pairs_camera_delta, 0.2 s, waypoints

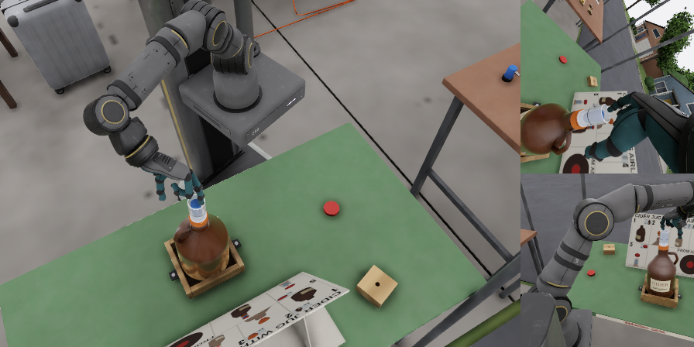R -161 49 865, 0 78 63, 98 12 -15, 45, tips 13 3 105, 14 83 104, 5 37 61. Base. Camera 1066, -5 -55 -84

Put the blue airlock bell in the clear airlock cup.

position x=+1 y=+1 z=+0 rotation rx=+0.0 ry=-0.1 rz=+0.0 grip=+7 thumb thumb_x=+0 thumb_y=-2 thumb_z=+0 index index_x=+1 index_y=+10 index_z=-3 middle middle_x=+0 middle_y=+0 middle_z=+1 | base forward=+0 left=+0 turn_left=+0.0
